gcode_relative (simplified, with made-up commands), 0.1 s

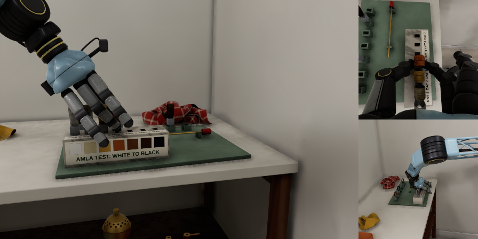R 594 -400 100, -19 -57 -80, -96 29 3, 13, tips 0 -19 175, 30 95 176, 0 17 178, -30 98 176. Camera -51 -203 246, 85 -49 -22, -50 -87 0

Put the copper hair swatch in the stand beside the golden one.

G91 G1 X0.0 Y0.0 Z-0.8 A0.0 B0.0 C0.0 S13.9
M100 (middle) 0.0 1.1 0.0
